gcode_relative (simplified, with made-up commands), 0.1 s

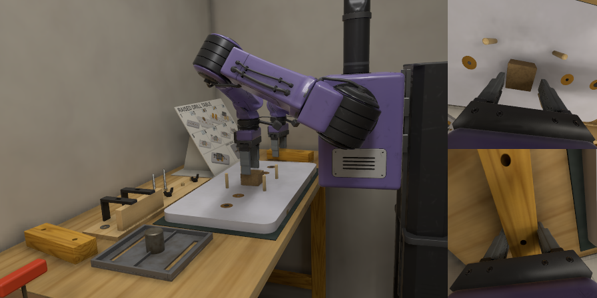R 347 -547 30, 0 0 -100, 30 95 0, 57. L 357 -107 78, 0 0 -100, 9 100 0, 71. Base. Camera 63 969 363, 33 -93 -20, -95 -32 -6

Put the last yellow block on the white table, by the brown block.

T1 G91 G1 X2.4 Y18.8 Z7.9 A0.0 B-0.1 C0.7 S46.9
T2 G91 G1 X10.2 Y18.2 Z8.4 A0.0 B0.0 C-0.5 S71.4
